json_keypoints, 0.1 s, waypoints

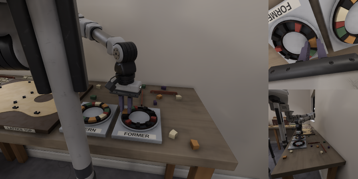R 307 -293 906, 0 -1 -100, 44 90 -1, 20. Base. Camera -157 -253 1220, 89 -14 -44, -14 -99 2
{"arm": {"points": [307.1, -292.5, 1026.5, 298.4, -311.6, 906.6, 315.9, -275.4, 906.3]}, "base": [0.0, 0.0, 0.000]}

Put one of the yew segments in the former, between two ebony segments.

{"arm": {"points": [307.0, -292.6, 1024.1, 302.7, -302.6, 904.2, 311.5, -284.4, 904.1]}, "base": [0.1, 0.1, 0.000]}
